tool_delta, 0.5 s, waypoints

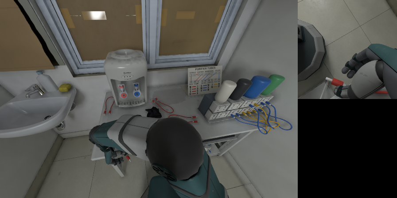R -142 617 199, 65 73 21, -63 67 -40, 29, tips 15 25 124, 21 69 125, 4 69 125. Base. Camera 1397, 0 66 75, 100 0 0

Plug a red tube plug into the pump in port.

R492503525499504504501t500499500i500501500m500500500
